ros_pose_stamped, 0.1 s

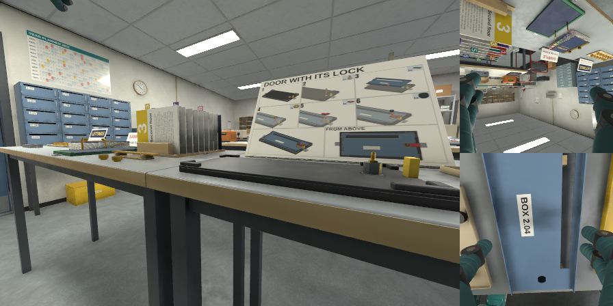R 553 -329 79, 2 1 -100, 9 -100 -1, 108, tips 0 -64 145, 12 62 147, -12 62 147. L 206 578 335, 65 58 -50, -63 78 8, 126, tips 0 75 145, 12 -74 147, -12 -74 147. Base. Camera 166 54 60, 81 58 -9, 58 -81 0
right_pose: {position: {x: 0.5528, y: -0.3289, z: 0.0791}, orientation: {x: -0.999, y: -0.046, z: -0.009, w: 0.004}}
right_gripper: {position: 0.1085}
right_thumb: {thumb_x: 0.0000, thumb_y: -0.0636, thumb_z: 0.1454}
right_index: {index_x: 0.0115, index_y: 0.0617, index_z: 0.1471}
right_middle: {middle_x: -0.0115, middle_y: 0.0624, middle_z: 0.1466}
left_pose: {position: {x: 0.2064, y: 0.5780, z: 0.3349}, orientation: {x: -0.270, y: 0.822, z: 0.199, w: 0.461}}
left_gripper: {position: 0.1261}
left_thumb: {thumb_x: 0.0000, thumb_y: 0.0751, thumb_z: 0.1454}
left_index: {index_x: 0.0115, index_y: -0.0740, index_z: 0.1466}
left_middle: {middle_x: -0.0115, middle_y: -0.0740, middle_z: 0.1466}
base: {forward: 0.0000, left: 0.0000, turn_left: 0.000}

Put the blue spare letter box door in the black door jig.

right_pose: {position: {x: 0.5533, y: -0.3252, z: 0.0691}, orientation: {x: -0.999, y: -0.046, z: -0.006, w: 0.012}}
right_gripper: {position: 0.1088}
right_thumb: {thumb_x: 0.0000, thumb_y: -0.0633, thumb_z: 0.1454}
right_index: {index_x: 0.0115, index_y: 0.0617, index_z: 0.1468}
right_middle: {middle_x: -0.0115, middle_y: 0.0627, middle_z: 0.1471}
base: {forward: 0.0000, left: -0.0001, turn_left: 0.000}
